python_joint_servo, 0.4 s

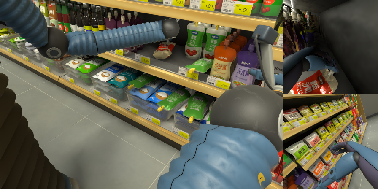R joints 30 25 -35 106 2 -32 111, 797 -18 657, 45 86 -26, 89 -46 0, 116, tips 15 -27 139, 23 111 142, 6 111 142, -11 111 137. L joints 28 22 5 72 139 81 -36, 752 747 458, 53 55 -64, 70 -71 -4, 0, tips 18 -35 144, 23 -47 139, 6 -48 141, -15 -147 125. Torso joints 209. Camera 468 -317 866, 10 81 -58, 99 -13 -2
right.servo_j([0.528, 0.430, -0.619, 1.845, 0.044, -0.558, 1.929])
right.gripper.move(0.116)
right.move_thumb(0.015, -0.027, 0.139)
right.move_index(0.023, 0.111, 0.142)
right.move_middle(0.006, 0.111, 0.142)
right.move_ring(-0.011, 0.111, 0.137)
left.servo_j([0.493, 0.384, 0.091, 1.260, 2.431, 1.421, -0.636])
left.gripper.move(0.000)
left.move_thumb(0.018, -0.035, 0.144)
left.move_index(0.023, -0.047, 0.139)
left.move_middle(0.006, -0.048, 0.141)
left.move_ring(-0.015, -0.147, 0.125)
torso.move(0.209)

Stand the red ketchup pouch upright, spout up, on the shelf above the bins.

left.servo_j([0.486, 0.383, 0.089, 1.272, 2.414, 1.415, -0.614])
left.move_thumb(0.016, -0.044, 0.144)
left.move_index(0.021, -0.042, 0.136)
left.move_middle(0.005, -0.042, 0.137)
left.move_ring(-0.015, -0.148, 0.125)
